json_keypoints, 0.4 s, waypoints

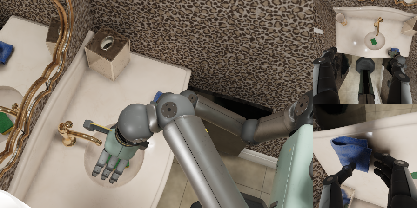R 546 -281 915, 15 -26 -95, -4 96 -27, 43, tips 0 -31 145, 23 30 146, 0 30 147, -23 30 147. L 578 81 1426, 26 -1 -97, 0 -100 0, 126, tips 0 76 145, 23 -74 147, 0 -74 147, -23 -74 147. Camera 423 346 2349, 10 -41 -91, -95 -31 4
{"right": {"points": [528.2, -249.0, 1029.5, 547.1, -311.3, 923.8, 544.5, -250.3, 906.5], "thumb": [0.0, -31.2, 144.9], "index": [23.0, 29.7, 146.4], "middle": [0.0, 30.0, 146.7], "ring": [-23.0, 29.7, 146.5]}, "left": {"points": [547.4, 81.5, 1541.6, 578.0, 7.8, 1426.0, 578.5, 153.9, 1425.3], "thumb": [0.0, 75.7, 144.9], "index": [23.0, -74.0, 146.5], "middle": [0.0, -74.0, 146.5], "ring": [-23.0, -74.0, 146.5]}}

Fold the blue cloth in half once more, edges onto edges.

{"right": {"points": [514.9, -261.4, 1025.9, 533.9, -326.6, 922.0, 531.3, -265.9, 902.9], "thumb": [0.0, -31.3, 144.8], "index": [23.0, 29.8, 146.3], "middle": [0.0, 30.1, 146.6], "ring": [-23.0, 29.8, 146.4]}, "left": {"points": [547.4, 81.1, 1541.7, 577.9, 7.5, 1426.0, 578.4, 153.6, 1425.5]}}
